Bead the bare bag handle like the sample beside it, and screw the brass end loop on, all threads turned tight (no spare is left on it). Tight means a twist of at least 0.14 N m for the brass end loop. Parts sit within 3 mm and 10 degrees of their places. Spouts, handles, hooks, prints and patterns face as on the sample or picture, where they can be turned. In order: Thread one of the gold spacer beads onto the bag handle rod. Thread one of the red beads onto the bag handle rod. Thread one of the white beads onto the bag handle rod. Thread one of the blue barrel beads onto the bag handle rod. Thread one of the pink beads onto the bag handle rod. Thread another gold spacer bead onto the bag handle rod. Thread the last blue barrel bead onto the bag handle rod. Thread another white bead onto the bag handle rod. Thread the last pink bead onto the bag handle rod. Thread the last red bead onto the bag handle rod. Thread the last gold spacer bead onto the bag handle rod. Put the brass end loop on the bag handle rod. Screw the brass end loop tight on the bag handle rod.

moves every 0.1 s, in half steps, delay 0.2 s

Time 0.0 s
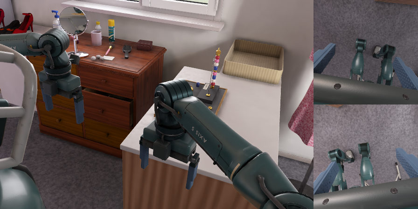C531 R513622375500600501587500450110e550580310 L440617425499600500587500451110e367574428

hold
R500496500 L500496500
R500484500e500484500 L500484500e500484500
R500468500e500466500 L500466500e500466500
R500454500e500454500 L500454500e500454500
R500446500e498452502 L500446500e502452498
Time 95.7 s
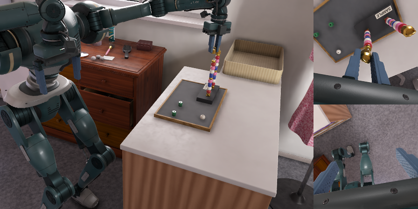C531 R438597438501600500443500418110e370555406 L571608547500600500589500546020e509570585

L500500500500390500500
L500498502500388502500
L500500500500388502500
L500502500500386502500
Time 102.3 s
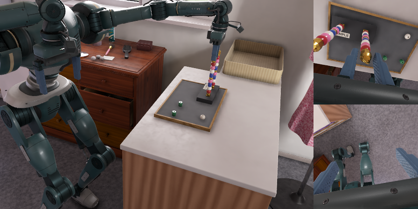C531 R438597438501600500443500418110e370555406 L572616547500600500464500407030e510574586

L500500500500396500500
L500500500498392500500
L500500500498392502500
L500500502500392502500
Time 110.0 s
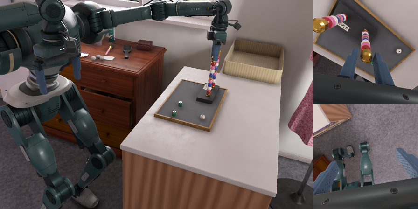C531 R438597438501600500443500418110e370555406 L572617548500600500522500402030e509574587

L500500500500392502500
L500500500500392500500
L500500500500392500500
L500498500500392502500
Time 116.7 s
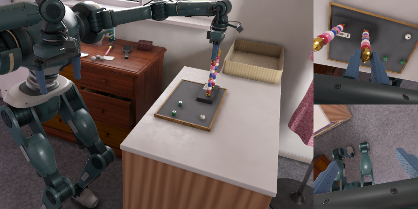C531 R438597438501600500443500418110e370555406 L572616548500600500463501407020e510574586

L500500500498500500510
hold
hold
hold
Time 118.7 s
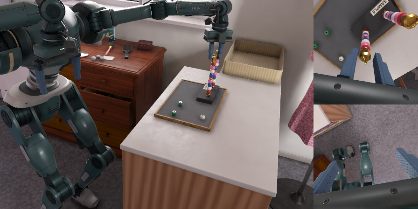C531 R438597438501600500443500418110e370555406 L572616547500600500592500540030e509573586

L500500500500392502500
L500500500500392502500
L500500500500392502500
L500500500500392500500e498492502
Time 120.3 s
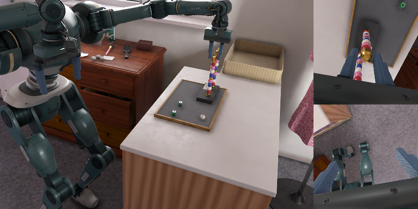C531 R438597438501600500443500418110e370555406 L572617548500600500407500536028e509572587

hold
hold
L500500500500544500500
L500500500500588500500
L500500500500606498500
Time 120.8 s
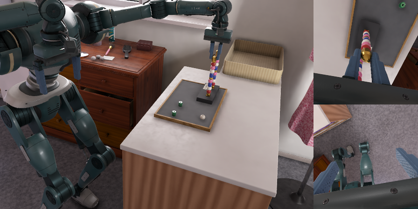C531 R438597438501600500443500418110e370555406 L572617548500600500408500539020e509572587

L500500500500608498500
L500500500500608498500
L500500500500608498500e500494500
L500500500500608498500
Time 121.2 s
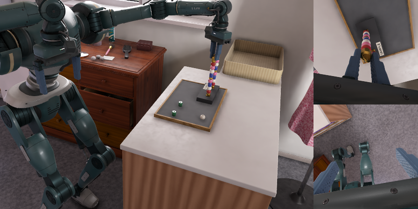C531 R438597438501600500443500418110e370555406 L572617548500600500452500588020e509573587

L500500500500608498500
L502500500500608498500
L502500500500608498500
L502500500501608496500
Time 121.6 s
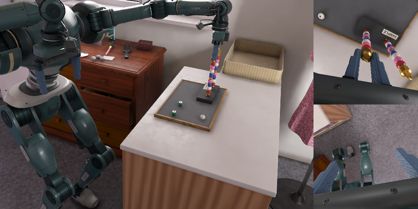C531 R438597438501600500443500418110e370555406 L572617547499600500537500593020e509573586

L500500500501608496500
L502500500500608498500
L502500500500608498500
L502500500500608498500
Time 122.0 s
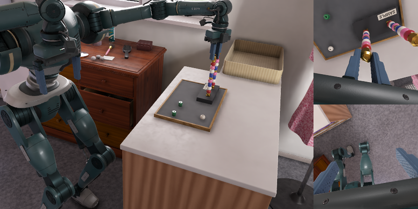C531 R438597438501600500443500418110e370555406 L572617547499600500588500548020e509573586

L502500500499608496500
L502500500499608496500
L502500500499608496500e499492504
L502500500501608496500
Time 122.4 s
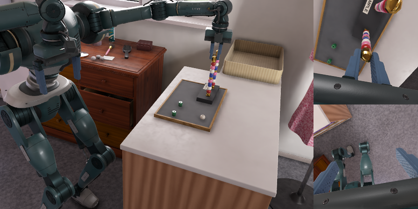C531 R438597438501600500443500418110e370555406 L572617548499600500593501463020e510574586

L502500498499608496500
L502500498498608498500
L502500498498602498500
L500500498498566498500
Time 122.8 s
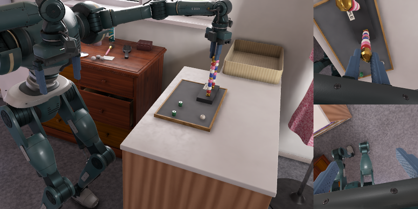C531 R438597438501600500443500418110e370555406 L572617548499600501549501413020e509573586

hold
L500500500498506500500
hold
hold
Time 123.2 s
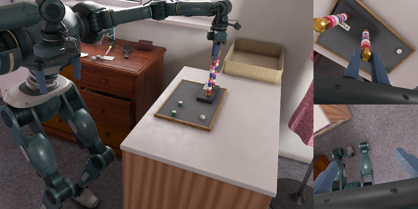C531 R438597438501600500443500418110e370555406 L572617548500600501503501400020e509574586

L500500498498514500507
L500500498498526500500
L500500500500522500500
L500500500500510500507
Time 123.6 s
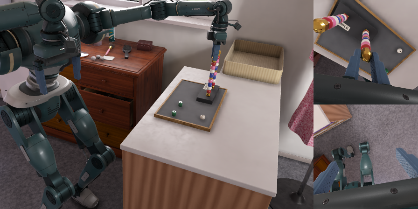C531 R438597438501600500443500418110e370555406 L572617547500600500497500400021e509574586

hold
hold
hold
hold
L500500500500500500519
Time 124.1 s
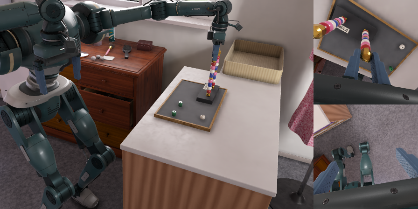C531 R438597438501600500443500418110e370555406 L572617547500600500490500400021e509574586

hold
hold
hold
L500490500
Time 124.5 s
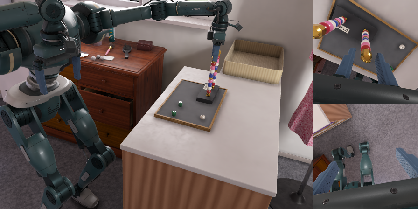C531 R438597438501600500443500418110e370555406 L572617547500600500490500400040e509574586

L500476500
L498460500
L494450501
L480454499
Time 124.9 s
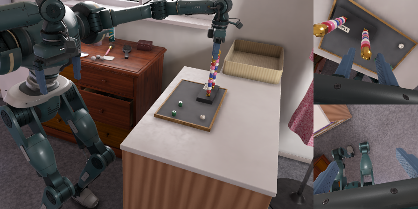C531 R438597438501600500443500418110e370555406 L572612547500600500490500400040e509572585

L458468497
L436480496
L424486494500500500500
L430488495
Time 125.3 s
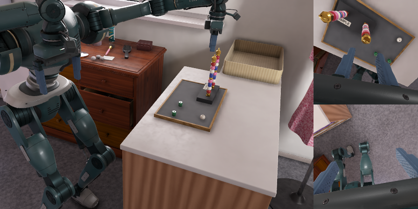C531 R438597438501600500443500418110e370555406 L564605547500600500490500400040e507570591

L448492496
L468496497
hold
hold
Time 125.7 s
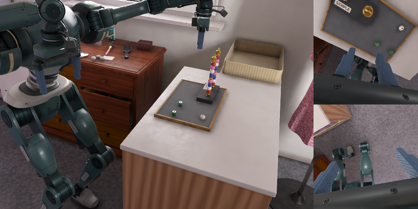C531 R438597438501600500443500418110e370555406 L553603546500600500490500400040e505570598

hold
hold
hold
hold
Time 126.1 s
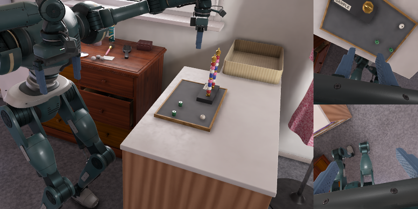C531 R438597438501600500443500418110e370555406 L552603546500600500490500400040e505571599

hold
hold
hold
hold
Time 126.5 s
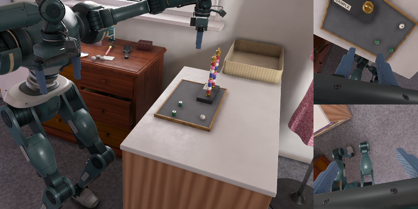C531 R438597438501600500443500418110e370555406 L552603546500600500490500400040e505571599

done
